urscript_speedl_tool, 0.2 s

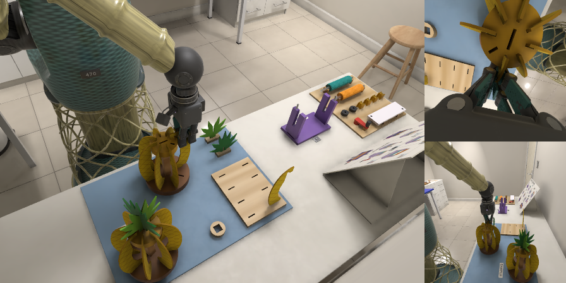R -41 614 527, 0 100 0, -52 0 85, 2. Camera 760, 4 76 64, 100 -5 0

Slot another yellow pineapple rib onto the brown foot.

speedl(in_tool([0.000, 0.005, 0.007, 0.00, 0.00, 0.00]), a=5)
rq_move(255)
